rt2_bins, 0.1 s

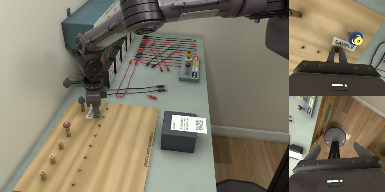R 300 -68 323, 0 0 -100, 0 -100 0, 110. L 332 624 21, 0 0 -100, 97 -26 0, 13. Base. Camera -436 731 635, 76 -30 -58, -36 -93 1

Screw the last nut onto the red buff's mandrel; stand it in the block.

0 128 128 128 128 128 128 0 128 128 132 128 128 128 255 128 128 128
